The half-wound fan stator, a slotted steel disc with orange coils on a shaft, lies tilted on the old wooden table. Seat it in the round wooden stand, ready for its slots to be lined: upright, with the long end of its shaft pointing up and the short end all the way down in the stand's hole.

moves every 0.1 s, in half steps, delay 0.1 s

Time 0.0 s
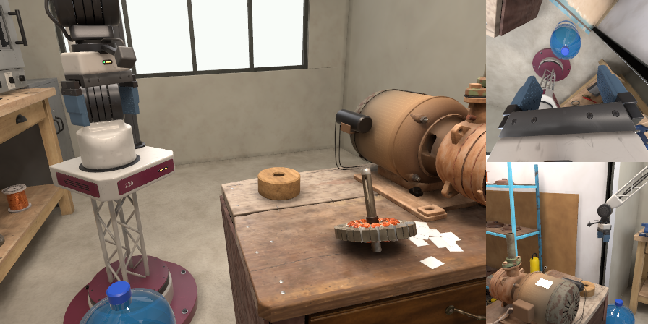C520 R437530393500600500447500415094e386380502

hold
R508500499
R523500498497498500500
R548498497496492502500
R573498495493488502500
R593498493490484502500
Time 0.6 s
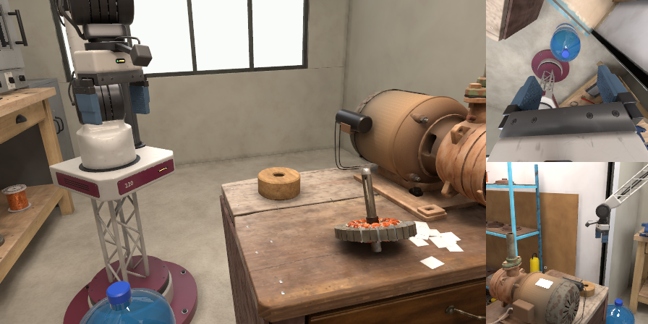C520 R447530392499600497451497413094e389381500

R604498490487480502500
R609500491486478501500
R610500489485476503500
R610502489483472504500
R611504488482472503500
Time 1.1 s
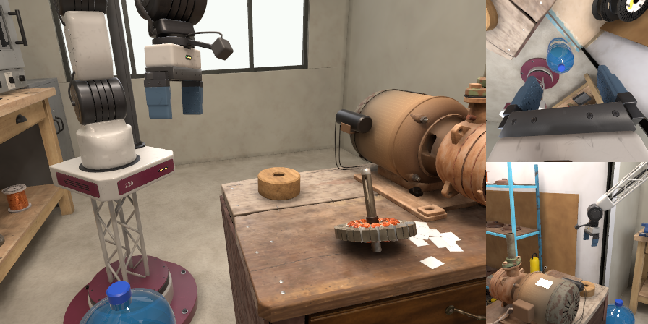C520 R476529390498599483471484406094e400384495

R610506486482472503500
R610508486482472503500
R610510486482472503500
R609512484483472501500
R608518482483474501500
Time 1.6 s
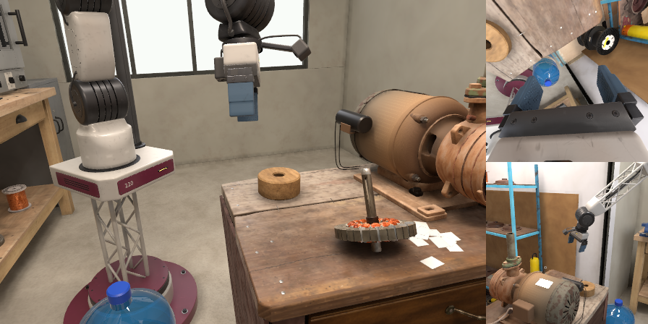C520 R505532386502595468496468405094e415389489

R608522482485476503500
R604528481486478501500
R601536479489482501500
R586540480492488501500
R564540481494494500500
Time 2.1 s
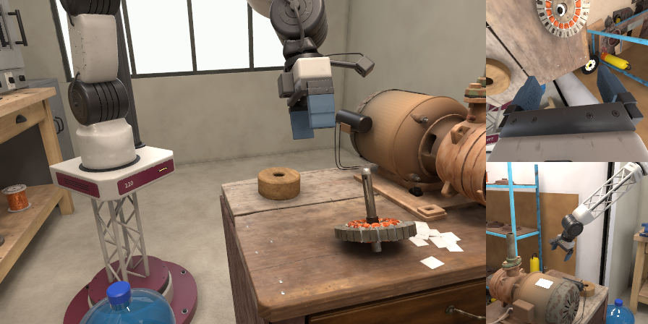C520 R532540382506591458513458410094e433399481

R539530486
R521522491
R511510494
R504508495
hold
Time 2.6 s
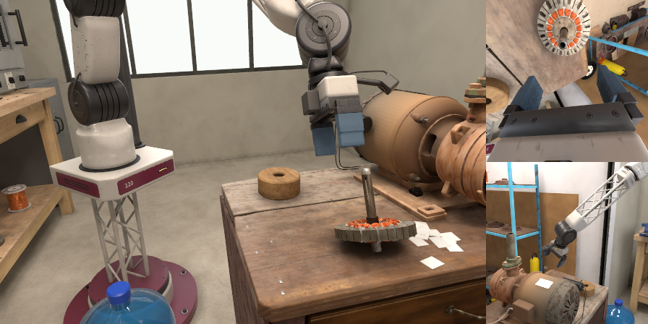C520 R538545380507590457514457411094e439403478

R500502500500498500500
hold
hold
R508508497500500500482
R522520493500500500469
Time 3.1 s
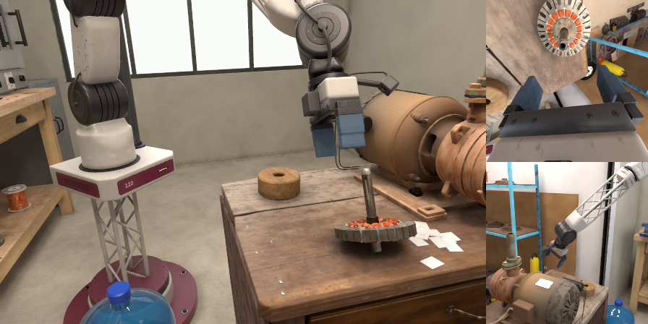C520 R539546379507590457515457411094e440404477

R536538486
R545552481500500500460
R544562477500500500460
R534558476500500500460
R520542483
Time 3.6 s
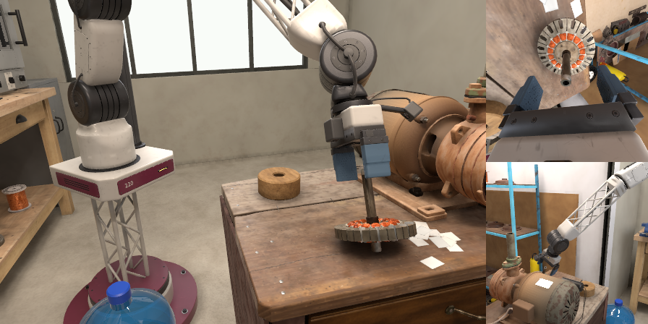C520 R549559374507590458515457411092e451414469

R509526489498500499460
R504512495498500499460
R501508498500500500460
R501504498500500500460
R498502499500500500466
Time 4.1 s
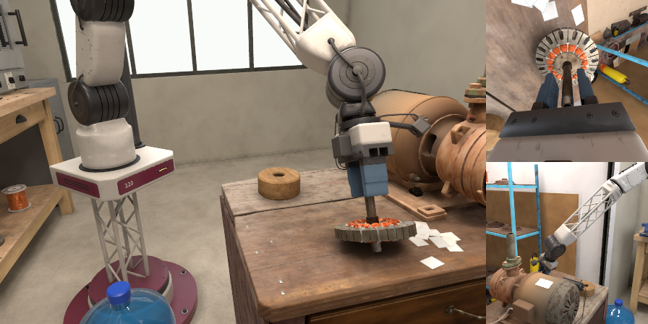C520 R551563373507590457515457411020e453416468

hold
hold
R500490500502500501500
R499478502
R494452500507496501500
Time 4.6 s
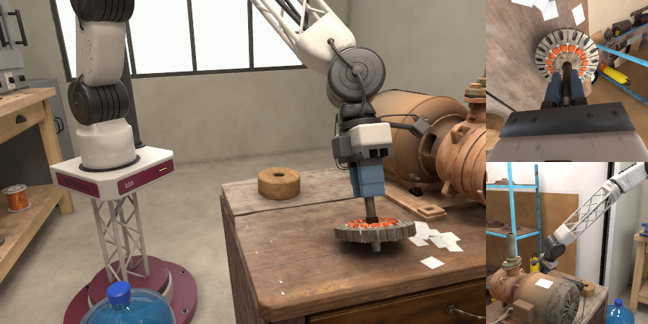C520 R550562373506591460516460410015e453416467

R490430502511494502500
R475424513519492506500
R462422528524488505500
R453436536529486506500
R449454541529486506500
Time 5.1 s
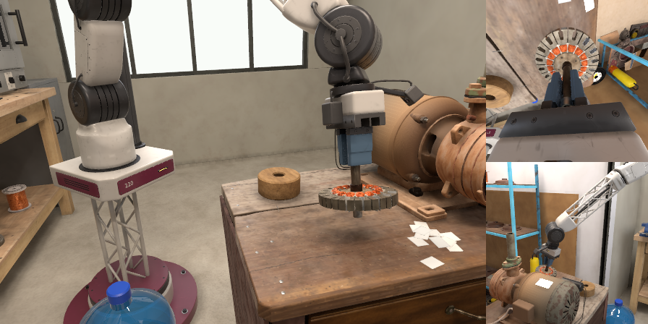C520 R542547379504598481525481405015e444406470

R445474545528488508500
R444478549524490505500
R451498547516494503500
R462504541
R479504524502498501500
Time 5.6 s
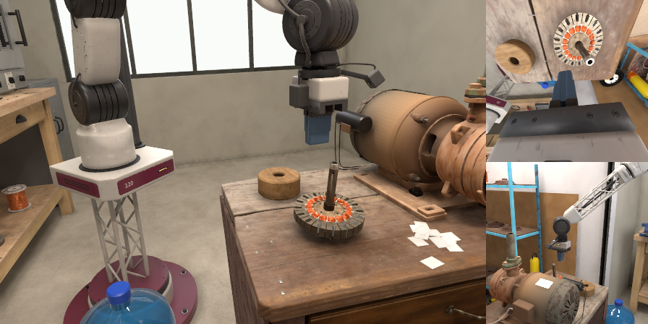C520 R529544391500600500533499406000e436401474

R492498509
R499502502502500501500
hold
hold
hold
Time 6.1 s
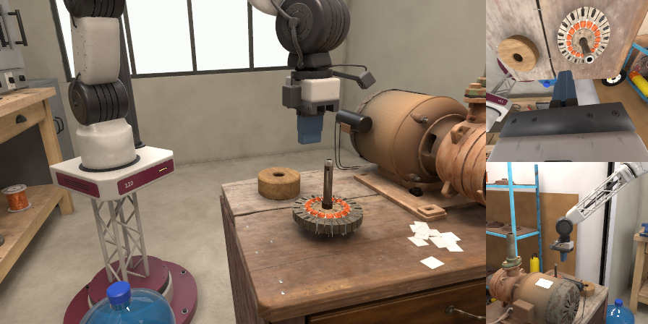C520 R528544392500600500533500406000e435400475

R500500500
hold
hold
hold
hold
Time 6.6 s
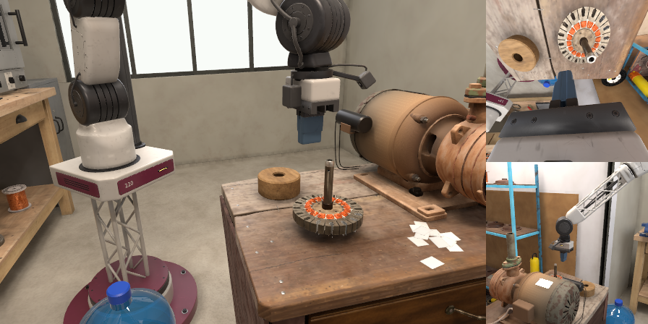C520 R528544392500600500533500406000e435400475

hold
R500500500500500500540
R500500500500500500540
R500500500500500500540
R500500500500500500540
R500500500500500500540
R500500500500500500540
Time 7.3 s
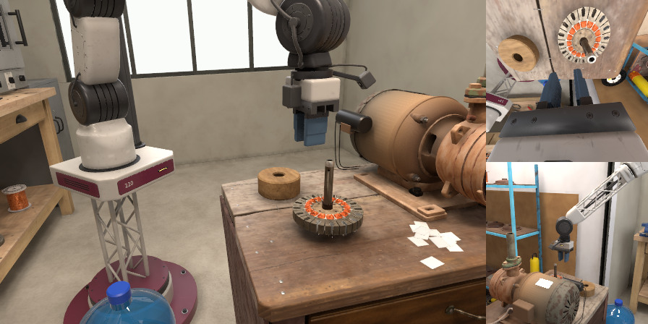C520 R528544392500600500533500406039e435400475

hold
hold
hold
hold
R503500497
R509500489
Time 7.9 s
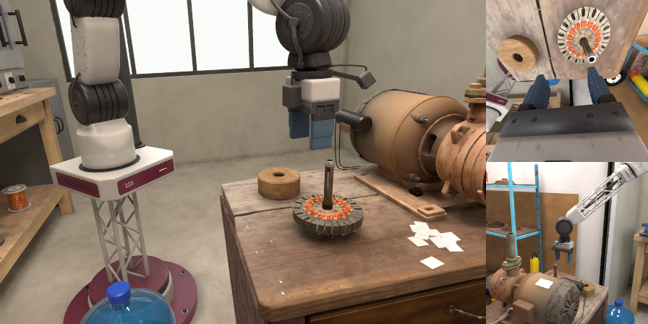C520 R528544391500600500533500406065e435400475

R518504476
R529512464
R533526459500500500497
R523546470
R513558482
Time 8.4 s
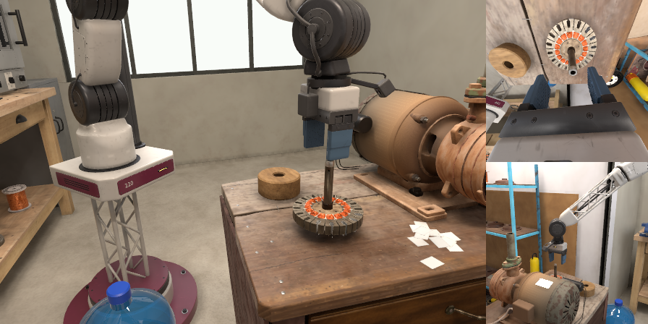C520 R535549383500600500533501406064e442406468

R505562491498500499489
R503552497498500499488
R500536500
R499520502500500500460
R500510500500500500460
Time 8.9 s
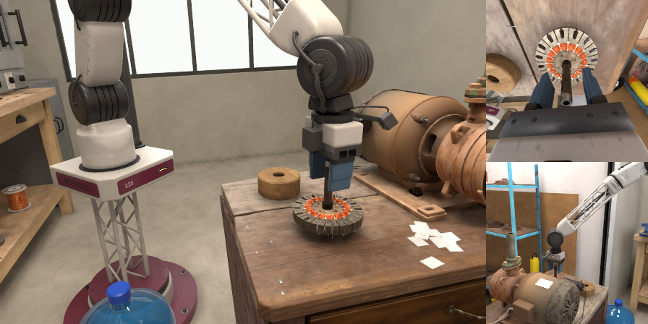C520 R535561382500600500533500406036e446412464

R500504500500500500464
R500500500
R500500500
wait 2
R500492500
R500480500
R500458500
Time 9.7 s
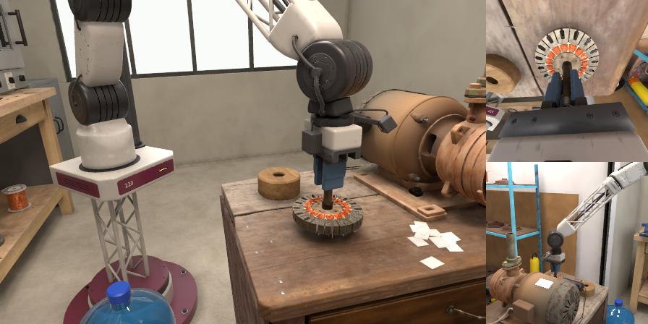C520 R535560383500600500533500406015e446412464

R499436502
R491426511
R486422519
R481438525
R479462527
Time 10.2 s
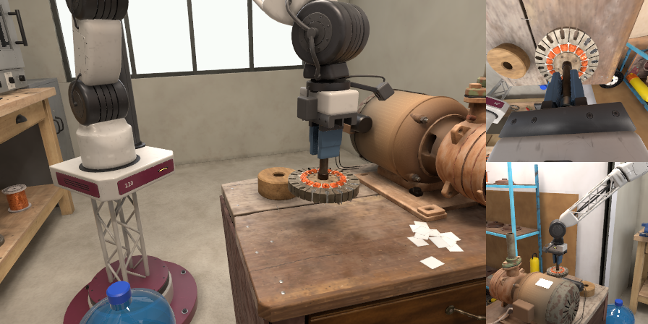C520 R533545386500600500533500406015e439403471

R483482522
R490488515
R496492507
R497492503
hold
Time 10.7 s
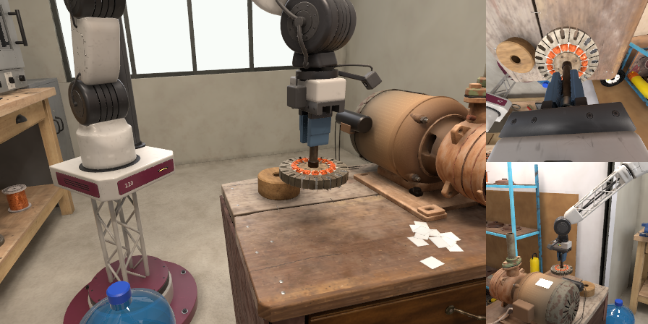C520 R530544390500600500533500406015e436401474

hold
hold
R496492510
R493492520
R487492539
R481494558
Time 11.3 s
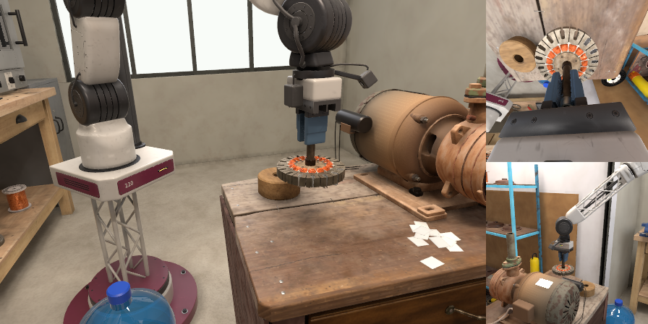C520 R528544394500600500533500406015e434400477

R476492574
R472492584
R469492587
R471494586500500503500
R477498573
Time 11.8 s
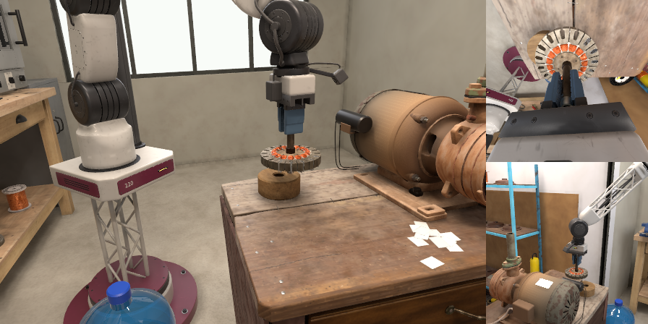C520 R520544418499600500533500406015e427393489

R481504558
R487510539
R492514522
R496516510
R499514504
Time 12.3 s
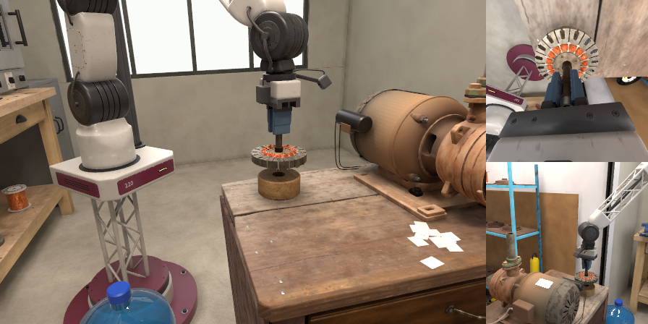C520 R517549426499600500533500406015e425392493

R500514500
R500514500
R500512500
R500510500
R500508500
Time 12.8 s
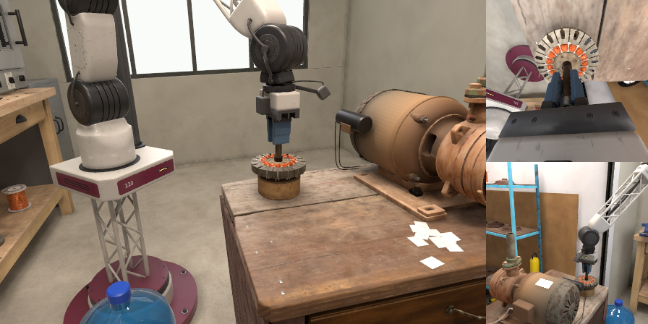C520 R517554426499600500533500406015e428394491

R500506500
R500500500
R500498500
hold
hold
R500506500500500500520
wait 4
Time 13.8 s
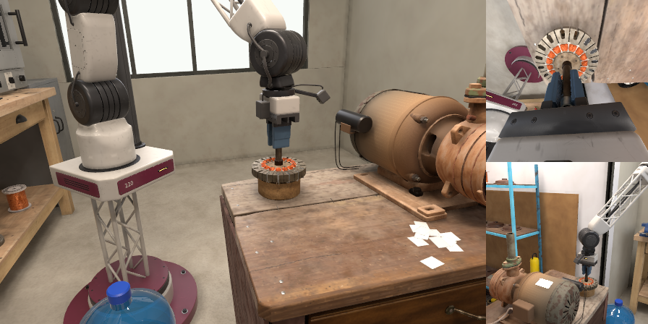C520 R517556426500600500533500406015e429395490

hold
hold
R500502500
hold
hold
R500494500500500500540
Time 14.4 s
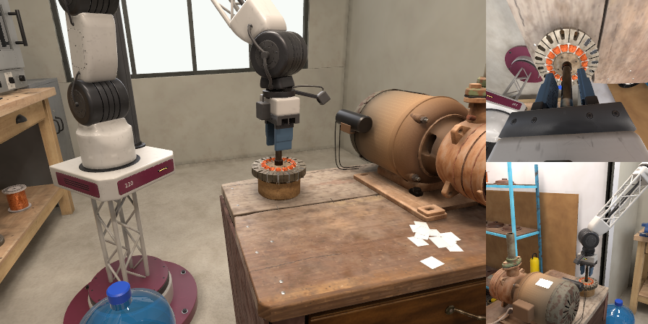C520 R517556425499600500533500406035e429395490

R500482500500500500540
R496460499500500500540
R491438498500500500531
R482422493
R469418489
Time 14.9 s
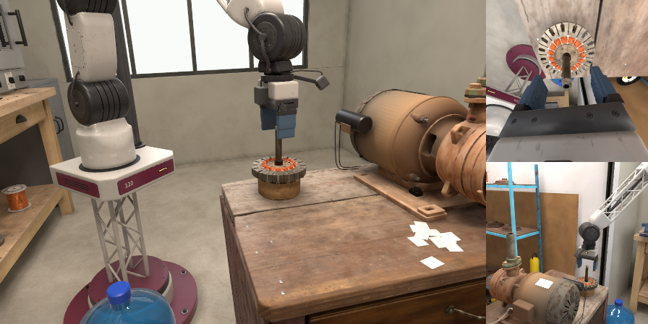C520 R515541424500600500533500406079e422390495

R459426486
R451440484
R455458485
R468474488
R480488493
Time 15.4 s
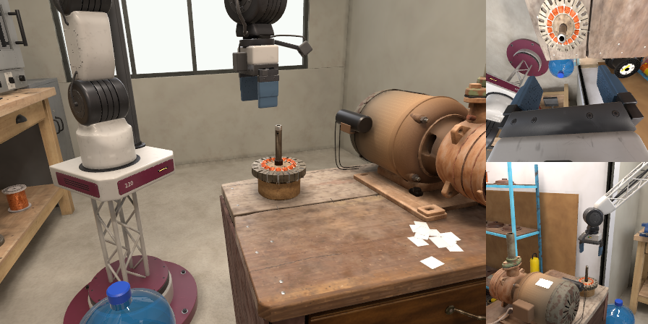C520 R505529421500600500533500406094e409385500

R490496496
R496498499
hold
hold
hold
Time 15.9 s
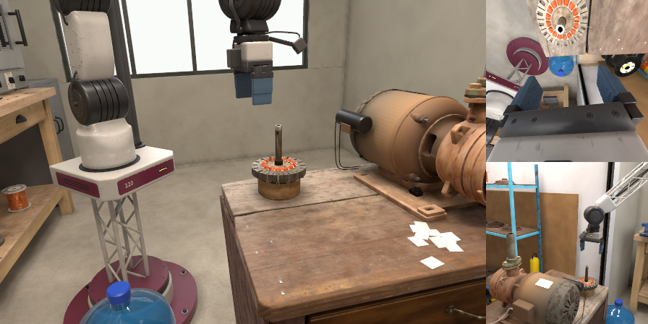C520 R503529421499600500533500406094e408384501

hold
hold
hold
hold
hold
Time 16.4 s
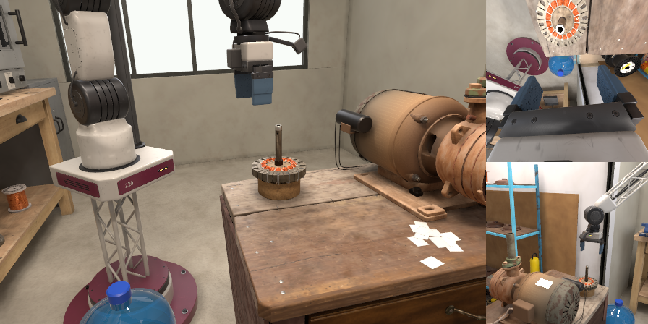C520 R503529421499600500533500406094e408384501

done
